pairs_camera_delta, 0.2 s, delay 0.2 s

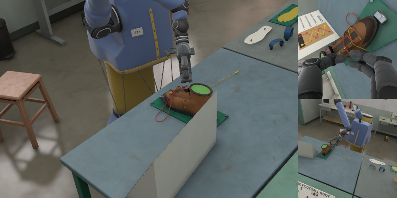R 170 -78 1761, 9 98 -18, 12 16 98, 6, tips 0 -15 158, 15 14 160, -15 14 160. Base. Camera 1911, -9 -80 -59

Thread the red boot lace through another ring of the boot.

position x=-3 y=+14 z=-2 rotation rx=+0.0 ry=+0.4 rz=-0.7 grip=-1 thumb thumb_x=+0 thumb_y=+0 thumb_z=+0 index index_x=+0 index_y=+0 index_z=+0 middle middle_x=+0 middle_y=+0 middle_z=+0 | base forward=+0 left=+0 turn_left=+0.0
